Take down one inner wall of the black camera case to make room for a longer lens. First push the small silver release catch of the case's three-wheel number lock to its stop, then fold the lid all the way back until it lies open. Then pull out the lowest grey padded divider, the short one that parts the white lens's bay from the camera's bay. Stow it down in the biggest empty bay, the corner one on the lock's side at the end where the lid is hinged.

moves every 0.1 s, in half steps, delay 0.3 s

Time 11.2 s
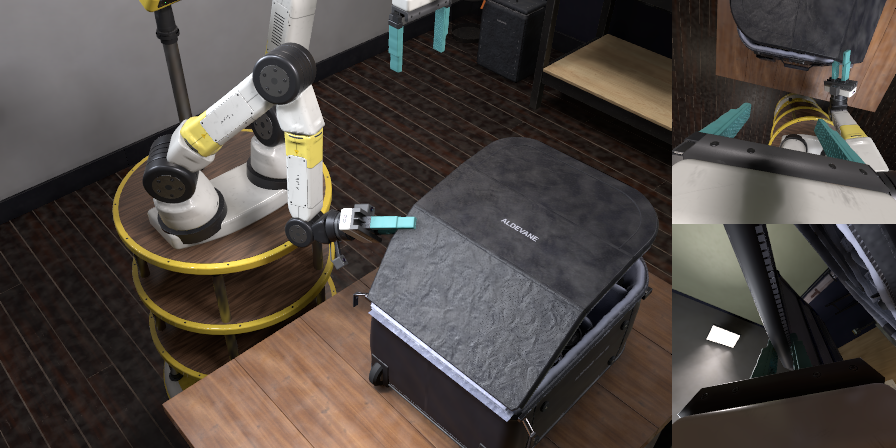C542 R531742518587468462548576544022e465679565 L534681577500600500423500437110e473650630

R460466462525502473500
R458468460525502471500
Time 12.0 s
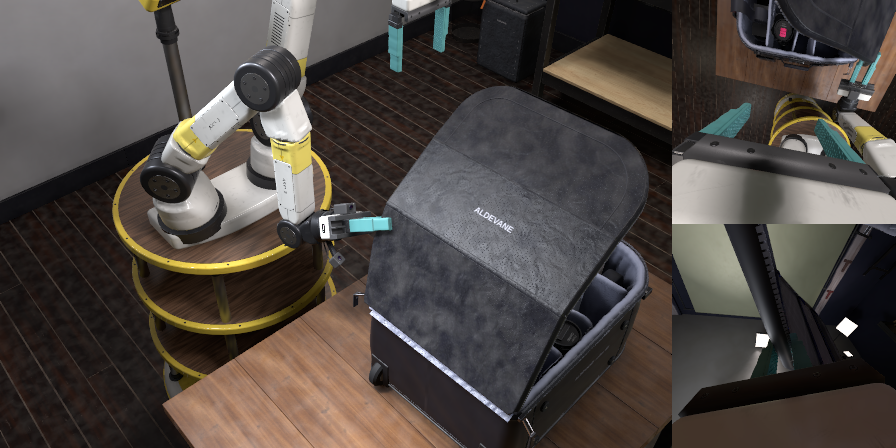C542 R516729505572453449569537562022e457675553 L534681577500600500423500437110e473650630

R452500456525500473500e512510507
R452504456527500471500e506508494
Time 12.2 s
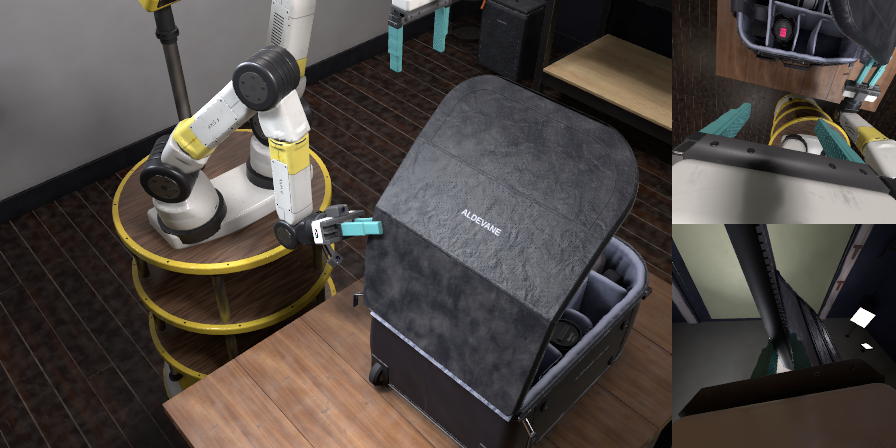C542 R511727501567451444572524565022e458675555 L534681578500600500423500437110e473650630

R454510456525500473500e505508484
R456514458525500473500e501508478
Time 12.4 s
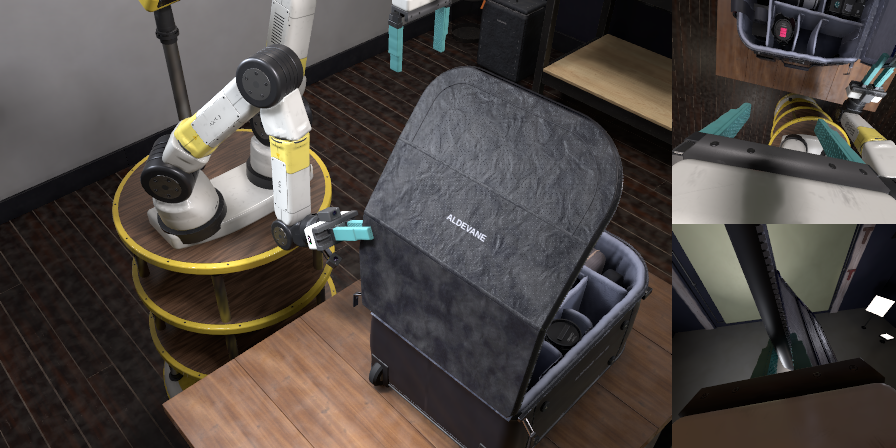C542 R506727496562449440574510567022e459676556 L534681577500600500423500437110e473650630

R458518460525500473500e499508474
R460522462525500475500e503510480
